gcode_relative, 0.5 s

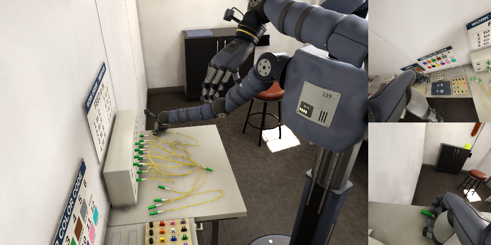R 322 -806 901, 31 -31 -90, -70 -72 0, 7, tips 17 31 107, 18 64 108, 7 43 74, -10 41 65, -21 39 60. L 433 -86 1471, 0 0 -100, -100 0 0, 96, tips 15 12 123, 21 -106 124, 4 -106 125, -13 -107 122, -28 -104 102. Base. Camera 863 419 1787, -44 -73 -53, -84 54 -5

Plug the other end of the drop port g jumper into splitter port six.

T1 G91 G1 X-1.5 Y-1.0 Z-2.8 A0.0 B0.0 C0.0 S4.2
T1 M100 (thumb) 0.1 3.9 0.0
T1 M100 (index) -0.7 -3.0 -0.1
